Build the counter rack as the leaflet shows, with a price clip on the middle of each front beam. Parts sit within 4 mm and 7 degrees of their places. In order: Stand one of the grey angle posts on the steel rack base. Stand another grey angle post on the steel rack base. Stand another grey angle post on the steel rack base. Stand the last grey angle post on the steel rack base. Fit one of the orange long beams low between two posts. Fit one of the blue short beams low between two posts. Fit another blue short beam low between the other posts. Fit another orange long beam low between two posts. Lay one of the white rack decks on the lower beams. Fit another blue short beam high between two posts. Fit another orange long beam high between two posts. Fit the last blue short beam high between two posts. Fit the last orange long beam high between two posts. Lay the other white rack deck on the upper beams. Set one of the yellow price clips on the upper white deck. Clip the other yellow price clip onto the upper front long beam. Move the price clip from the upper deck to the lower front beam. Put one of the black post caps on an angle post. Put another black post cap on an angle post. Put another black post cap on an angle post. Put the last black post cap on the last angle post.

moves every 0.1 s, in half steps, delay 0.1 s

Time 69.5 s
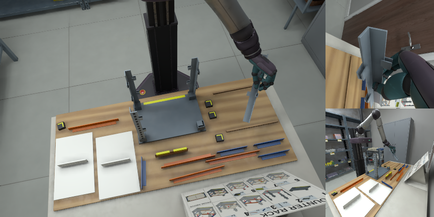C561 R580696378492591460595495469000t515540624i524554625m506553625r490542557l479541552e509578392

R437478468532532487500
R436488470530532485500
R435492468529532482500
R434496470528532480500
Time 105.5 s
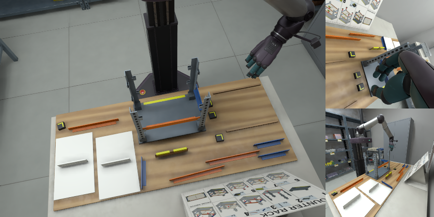C561 R576684386476597506444491418014t515532624i524561625m507562625r490540566l478540559e531583399

R555532436501454498500
R546558425501456498500
R537578420501458498500
R530592417501460496500e501572485
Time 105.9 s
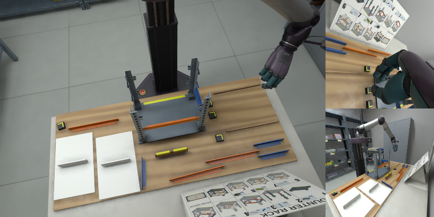C561 R587689375476597500469493405014t515532624i524561625m507562625r490540566l478540559e534587399

R524598417499462496500e501582485
R521602418499464496500
R521604418499466496500
R521604418501466496500
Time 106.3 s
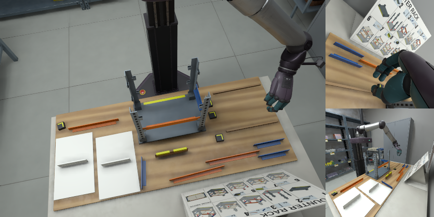C561 R592706361477597496491494401014t515532624i524561625m507562625r490540566l478540559e535600397

R521604418501466498500
R520598422501466498500
R517586432499470497500
R511564449499478496500
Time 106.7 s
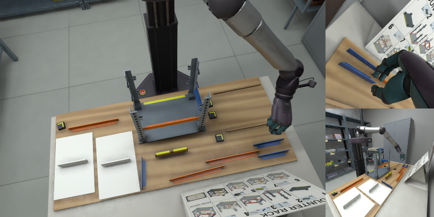C561 R597724346479597493512495401014t515532624i524561625m507562625r490540566l478540559e537617399

hold
R499512489
hold
hold
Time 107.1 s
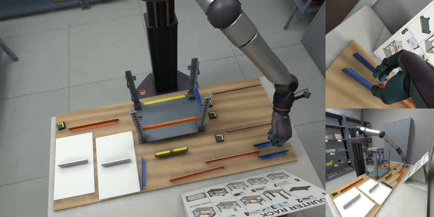C561 R599732339481598491521495402014t515532624i524561625m507562625r490540566l478540559e537627401

hold
hold
hold
R495498503
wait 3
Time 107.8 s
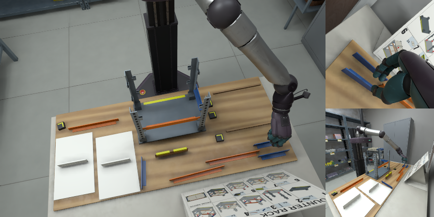C561 R598732339481598491521495402014t515532624i524561625m507562625r490540566l478540559e537627401

R499518504
R501540503499500502500
R501554504
R499548502
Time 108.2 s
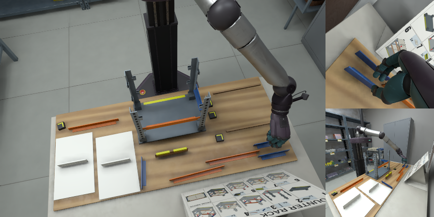C561 R598737339481598491521495402014t515532624i524561625m507562625r490540566l478540559e538630402

R497530501
R497514501
hold
hold
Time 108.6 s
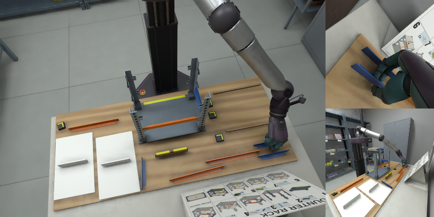C561 R599742339480598491521495402014t515532624i524561625m507562625r490540566l478540559e540638407

hold
Rt500504500m500495500
hold
Rm500495500
Rt500504500m500495500
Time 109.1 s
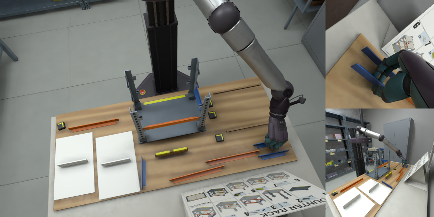C561 R599742339480598491521495402009t515536624i524561625m507557625r490540566l478540559e540638407

R497498503m500495500
Rt500503500m500495500
Rt500499500i500499500m500499500
Rt500504498i499497499m499497498r500500499
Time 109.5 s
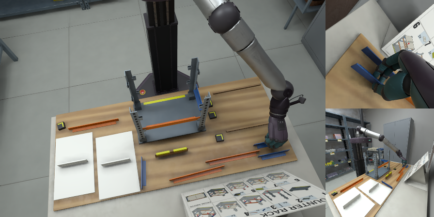C561 R599742339480598491521495402005t515538624i524562626m507554626r490540566l478540559e540638407

Rt500508497i499495498m499496497r500500497l500500497
Ri499496499l501500497
R497486503r500500497
R497466501t500505499r500500497l501501498
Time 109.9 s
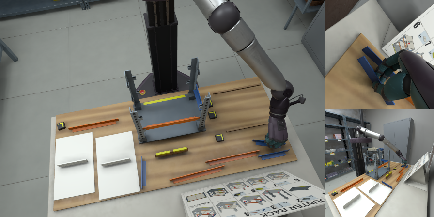C561 R599742339480598491521495402000t516540623i523559625m506553625r490540563l479540557e540638407

R497448501i500498499l500501498
R498440499i500497499r500500497l500500498
R497452501m500496498r500500497l500500498
R497470501
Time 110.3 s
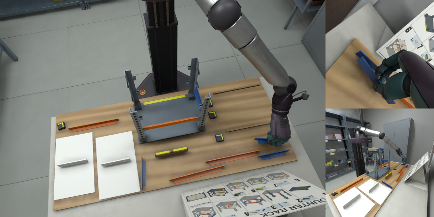C561 R599734339480598490521495402000t516540624i523558625m506553625r490540559l479540554e538628402

Rt500506498r500501498l500501498
hold
hold
R477466505500492500500m499496499r500501499l500501499
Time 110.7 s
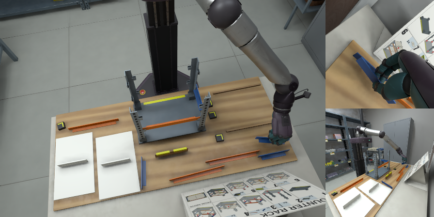C561 R599732339480598491521495402000t516540624i523558625m507553625r490541558l478541552e538627401

R455432508500484500500
R432400509501478498500
R420392513501474498500r499501499
R415386514500474500500
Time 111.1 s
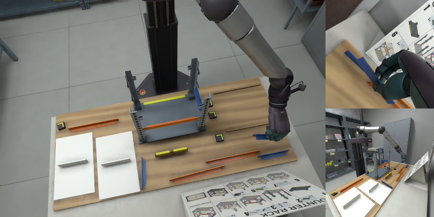C561 R592721340482598488530494405000t516540624i523558625m506552625r490542557l478542551e531614395

R416386516502472501500e405370476
R416384516502474501500e403376488
R416384516502472501500
R417384514502472501500
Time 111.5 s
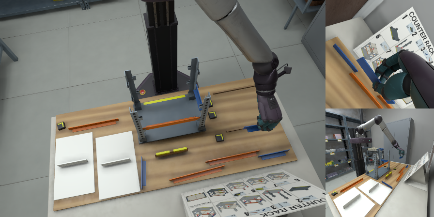C561 R578702342484598486545494411000t516540624i523558625m506552626r490542556l478542551e514590390

R419384515502472501500
R419384515503474499500
R419384515501474498500e413388551
R417386514500472500500e420392564
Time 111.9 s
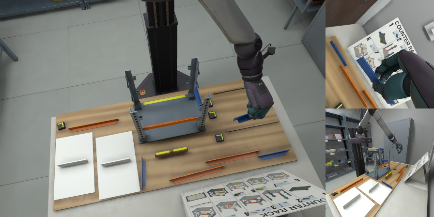C561 R562679345487598483560495421000t516540624i523558625m506552626r490542556l478542551e495564396

R415388514500470500500e432392576
R408394516502468501500e445394589
R399404517502466501500
R386424519503462499500
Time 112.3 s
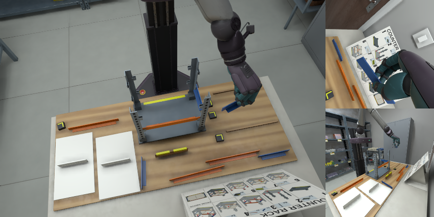C561 R549663347489598482572495431000t516540624i523558625m506552626r490542556l478542551e485550406

R375446519503458499500
R364472522503456499500
R360488523502454501500t499505498i499497499m500496498r500501499
R357496524503454499500
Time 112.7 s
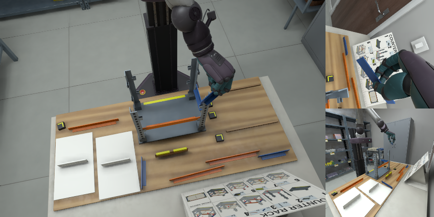C561 R528654350494598480587495451000t516540624i523558625m506552626r490542556l478542551e475539419

R358498522500452500500
R358500522501452498500
R360500523502452501500e446514509
R360500523502452501500e453518503
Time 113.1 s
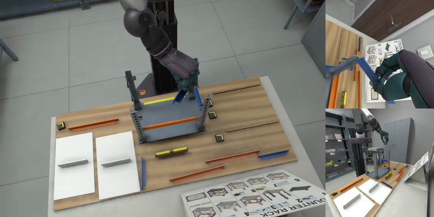C561 R504654354500598479597495478000t515540624i523557624m506552625r490543556l478542551e462539424

R360500521502452501500e454522499
R360500521502452501500e451530496
R358500522502452501500e450536492
R358500522502452501500e451540490
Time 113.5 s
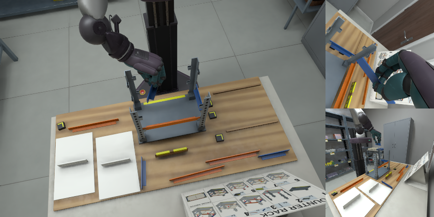C561 R477654358506598481599495510000t515540624i523557624m506552625r490543556l478542551e451544425

R360502523502452501500e452544486
R364512522502454501500
R371528520502456501500
R396562516502464501500
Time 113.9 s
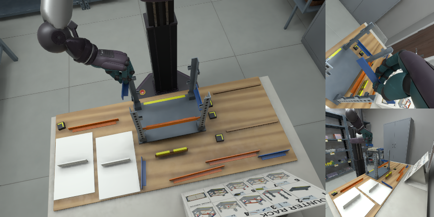C561 R454656361511598484593495536000t515540624i523557624m506552625r490543556l478542551e443552423

R425596511502474501500
R460622508499484502500
R484630505
R498624506499498502500
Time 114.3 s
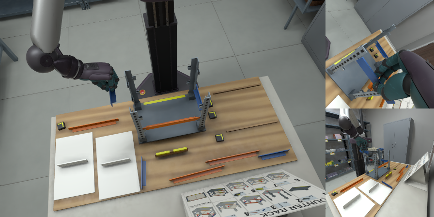C561 R444675362513598486588495547000t515540624i523557624m506552625r490543556l478542551e436567416

R503614503
R508606503
R514600503
R532588500e505556472
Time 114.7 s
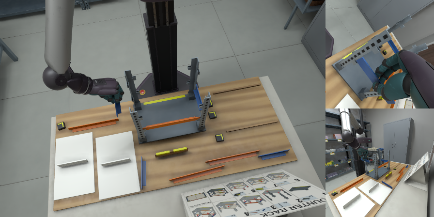C561 R444692362513598486588495547000t515540624i523557624m506552625r490543556l478542551e433578412

R551572500
R560556503
R556546508
R537528508
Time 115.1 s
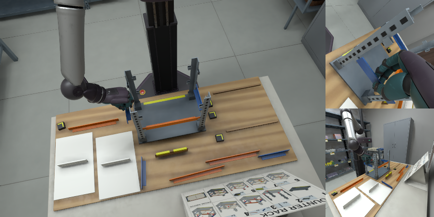C561 R452705362513598486588495547000t515540624i523557624m506552625r490543556l478542551e434587407

R519512506
hold
hold
R501498503
hold
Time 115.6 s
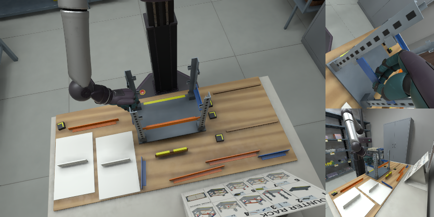C561 R456708363513598486588495547000t515540624i523557624m506552625r490543556l478542551e435588406

hold
R503500503
R506500502
hold
Rt498505498i500497499
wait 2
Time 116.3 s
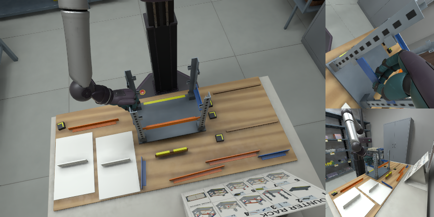C561 R456708363513598486588495547000t515540624i523557624m506552625r490543556l478542551e435588406

R503498503496506499500
R503498503493512496500
R505500504493512496500
R505500504497510497500
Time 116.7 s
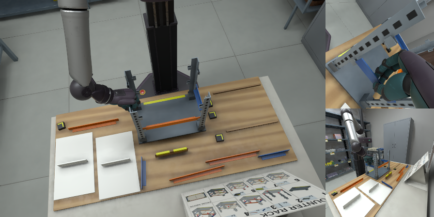C561 R456708363513598484589495545000t515539624i523556624m506552625r490543556l478542551e434588407

R506500506
R504498508500500500500
R504498508500496500500
R504498508500494500500
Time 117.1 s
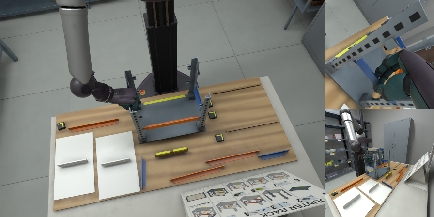C561 R457708363514597482591495542000t515539624i523556624m506552625r490543556l478542551e433587408

R504500506500492500500
R505500504500492500500
R503502503
R504506501
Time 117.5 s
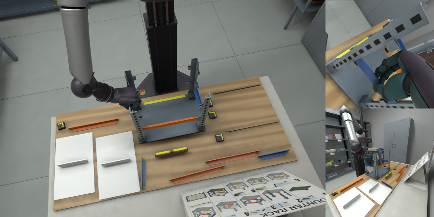C561 R458708364514597483589495545000t515539624i523556624m506552625r490543556l478542551e433588408

R502510501t500506498
R502514501
hold
R501506503
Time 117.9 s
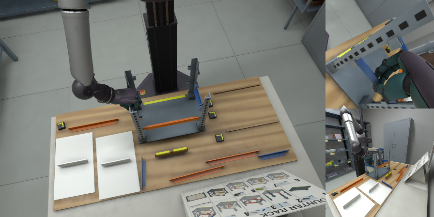C561 R458710364515597483589495546000t515540623i523556624m506552625r490543556l478542551e433589407

hold
hold
R501498503
R501486503
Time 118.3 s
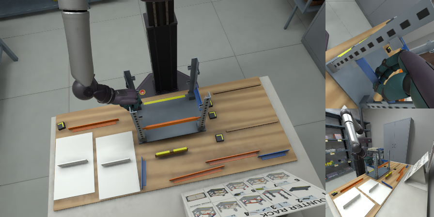C561 R458711364515598483589495546000t515540623i523556624m506552625r490543556l478542551e433590407

hold
hold
R501496503
hold
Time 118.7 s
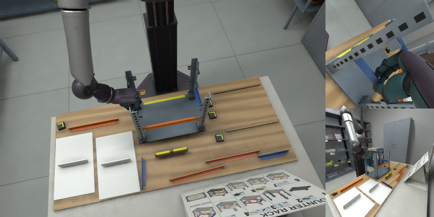C561 R458709364515597483589495546000t515540623i523556624m506552625r490543556l478542551e433589407

hold
R497496501499500497500
R492496499500502494500
R488494498501504490500
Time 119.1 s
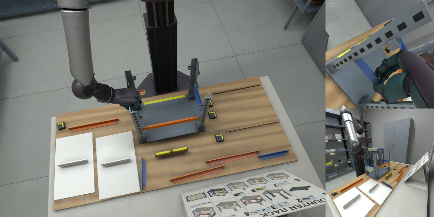C561 R458709364515597483589494546000t515540623i523556624m506552625r490543556l478542551e433589407

R489496501503506491500
R494496500
hold
hold
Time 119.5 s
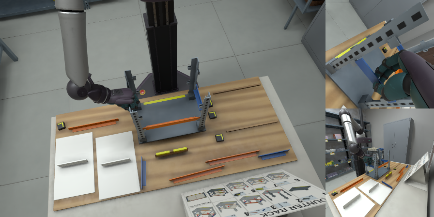C561 R456709363520597484589489543000t515540623i523556624m506552625r490543556l478542551e431591409

hold
R504500501499508497500
R506500500499514497500
R508500501499516497500
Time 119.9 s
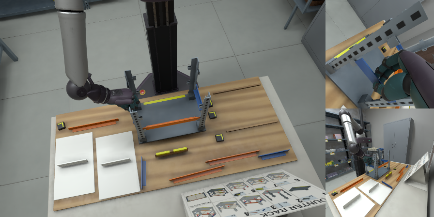C561 R456709363520597483590489541000t515540623i523556624m506552625r490543556l478542551e431591409

R508498503498510499500t501505499
R504498506
R504498508
R504500508500496500500
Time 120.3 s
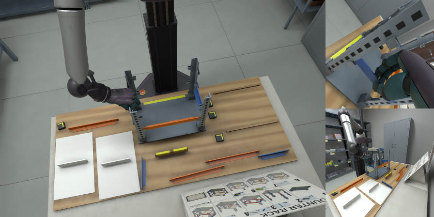C561 R457709363519596481593488536000t515540624i523556624m506552625r490543556l478542551e429591410

R504500508500494500500
R504500506500492500500
R505500504500492500500
R506502502
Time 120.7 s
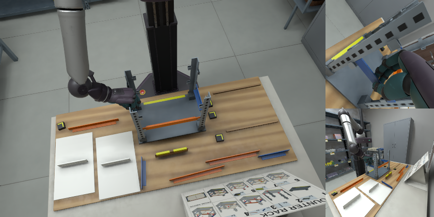C561 R458709364520596482591488540000t515540624i523556624m506552625r490543556l478542551e430591410

R504506501500496500500
R502510501
R501514503
R501510503
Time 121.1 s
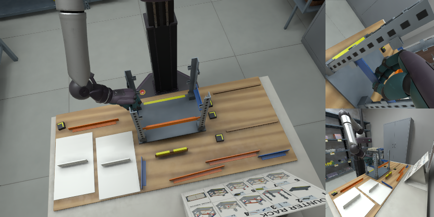C561 R458710364521596483590488541000t515540624i523556624m506552625r490543556l478542551e430592409

hold
hold
hold
R501502503
R501508503
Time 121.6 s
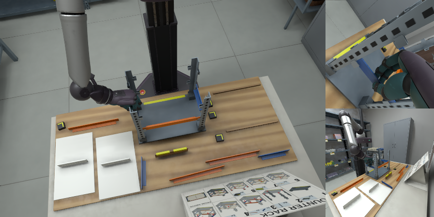C561 R458712364521596483590488541000t515540624i523556624m506552625r490543556l478542551e430593409

R501512503
R501512503
R501508503
hold
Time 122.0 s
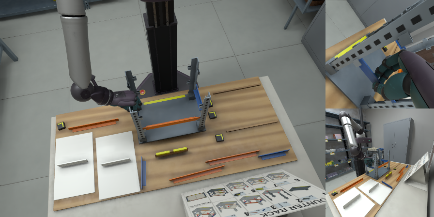C561 R458714364521596483590488541000t515540624i523556624m506552625r490543556l478542551e430595409

hold
Rt500504499i500499500
Rt500501500m500499500
Rt500499500i500501500m500501500
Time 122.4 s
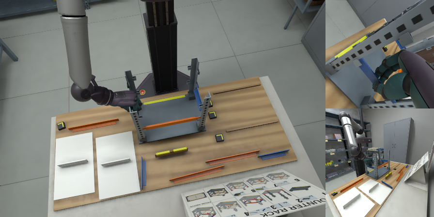C561 R458714364521596483590488541000t515540624i523556624m506552625r490543556l478542551e430595409

Rt500497500i500504500m500503500
Rt500495500i500505500m500505500
Rt500496500m500504500
Ri500504501
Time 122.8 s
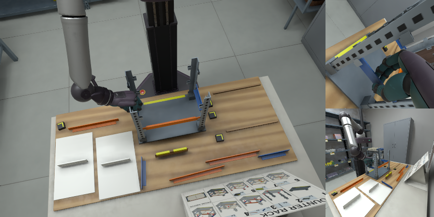C561 R458714364521596483590488541007t515536624i523559624m506556626r490543556l478542551e430595409

hold
R501494503
R501466503
R502432501t500499500m500504500r500499502l500499501e508440509
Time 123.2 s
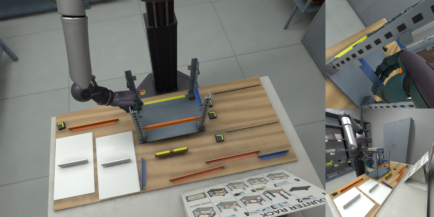C561 R458713364521596483590488541011t515534624i523562625m506558626r490543556l478542551e430595409

R502400501i501498500r500499504l500498503e513416513
R501384503t500498500l501498506
R501376503i500499501r500499506l500499504
R501372503l500500502
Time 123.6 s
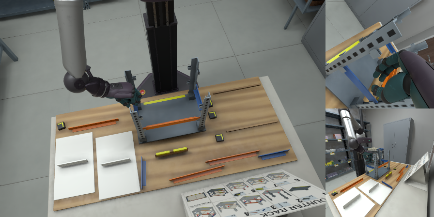C561 R458697364520596483590488541013t515533624i524561625m506562626r490542560l478540555e432583411

R503370503r500500503l500500502
R503372503r500500502
R501386503r500500502
R501404503l501500501
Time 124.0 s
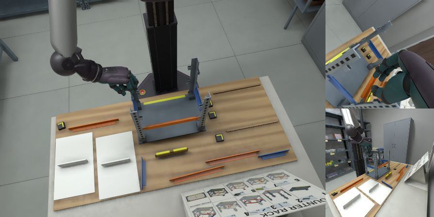C561 R458674364520596482590489541014t515532624i523561626m506562626r490541564l478540558e435566418

R502438501r500500501l501500501
Rr500499501
R501492503l500499501
hold
